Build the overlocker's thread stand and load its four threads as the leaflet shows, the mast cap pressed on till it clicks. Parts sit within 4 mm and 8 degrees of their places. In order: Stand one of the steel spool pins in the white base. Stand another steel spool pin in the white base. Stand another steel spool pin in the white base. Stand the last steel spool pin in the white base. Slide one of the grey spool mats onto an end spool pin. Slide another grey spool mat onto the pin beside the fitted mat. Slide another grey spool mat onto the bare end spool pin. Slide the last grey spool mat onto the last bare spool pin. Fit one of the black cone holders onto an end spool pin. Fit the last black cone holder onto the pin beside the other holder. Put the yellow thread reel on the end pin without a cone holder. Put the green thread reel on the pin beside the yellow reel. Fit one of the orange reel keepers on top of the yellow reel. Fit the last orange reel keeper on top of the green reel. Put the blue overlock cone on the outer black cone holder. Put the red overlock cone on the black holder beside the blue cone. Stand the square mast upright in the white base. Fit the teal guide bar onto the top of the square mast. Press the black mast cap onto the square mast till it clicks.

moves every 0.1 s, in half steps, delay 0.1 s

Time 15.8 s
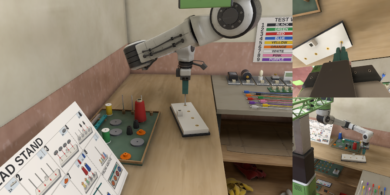C523 R545611534500600500519500598005e491546471

R500518500
R500512500
R500504500
hold
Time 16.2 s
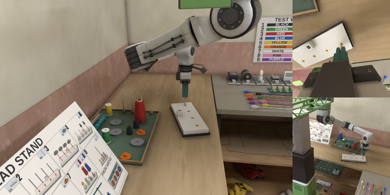C523 R545614534500600500519500598005e491546471

hold
R500502500502500501515
hold
hold
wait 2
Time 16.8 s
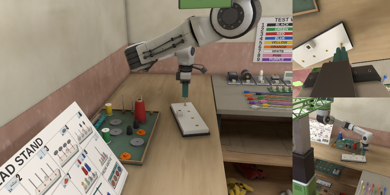C523 R545614534500600500519500598009e491547471

hold
hold
hold
R500492500
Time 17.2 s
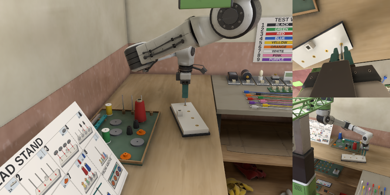C523 R545614534500600500519500598020e491547471

R500480500
R496458500
R486432496e482464501
R466420493e470454488
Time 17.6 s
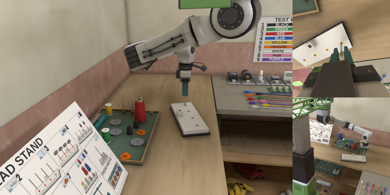C523 R544608534500600500519500598020e489543471

R441422489e463456474
R417438484e456464456
R401460481498500499500e455472444
R393480479e460480440
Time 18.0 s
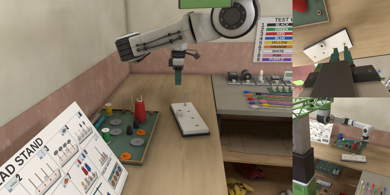C523 R530594531500600500519500598020e480535463

R390494480e465488438
R393504479e470492440
R397510479
R407512482
